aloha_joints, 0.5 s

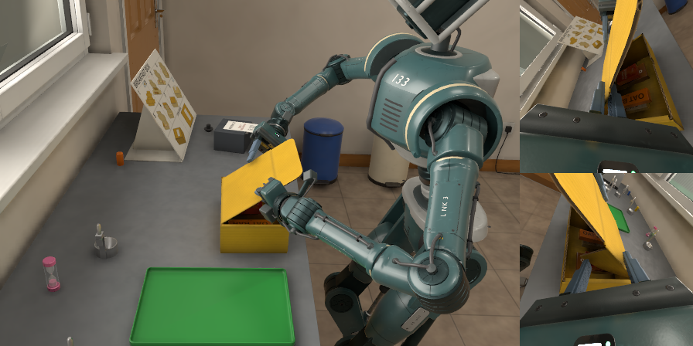R joints 44 67 -73 117 125 -21 -112, 413 -116 126, 31 87 -39, 77 1 63, 58. L joints 22 58 -50 121 95 -19 -104, 411 75 145, 40 -87 -28, -56 1 -83, 8. Torso joints 412. Base. Camera 448 1138 761, -2 -89 -46, -100 1 4
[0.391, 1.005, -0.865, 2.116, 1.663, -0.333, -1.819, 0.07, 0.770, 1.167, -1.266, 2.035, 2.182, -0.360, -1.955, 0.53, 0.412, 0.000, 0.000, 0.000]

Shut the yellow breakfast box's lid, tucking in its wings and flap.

[0.384, 1.002, -0.862, 2.110, 1.677, -0.335, -1.837, 0.04, 0.884, 1.263, -1.306, 2.067, 2.140, -0.406, -1.839, 0.50, 0.412, 0.000, 0.000, 0.000]
